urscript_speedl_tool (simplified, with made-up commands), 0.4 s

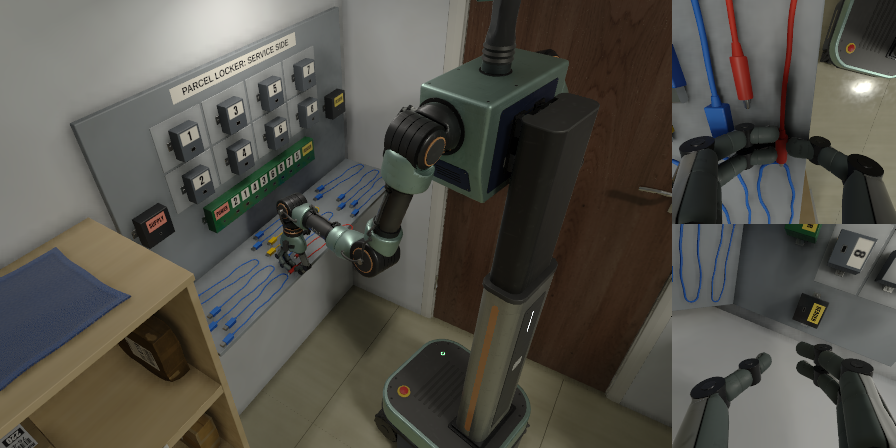R 198 760 1520, -73 21 65, -40 -90 -16, 26, tips 0 -22 145, 12 21 147, -12 21 147. L -183 1031 1063, -7 99 -10, 80 0 -60, 7, tips 0 11 126, 12 -13 128, -12 -13 128. Base. Camera 1849, -3 62 78, 100 5 0

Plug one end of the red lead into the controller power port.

right: speedl(in_tool([0.000, 0.000, 0.000, 0.00, 0.00, 0.00]), a=5)
right: rq_move(201)
right: set_thumb([0.000, 0.000, 0.000])
right: set_index([0.000, 0.000, 0.000])
right: set_middle([0.000, 0.000, 0.000])
left: speedl(in_tool([0.001, 0.000, -0.013, 0.00, 0.00, 0.00]), a=5)
left: rq_move(255)
left: set_thumb([0.000, -0.014, -0.006])
left: set_index([0.000, 0.015, -0.005])
left: set_middle([0.000, 0.016, -0.006])
set_base([0.000, 0.000, 0.000])
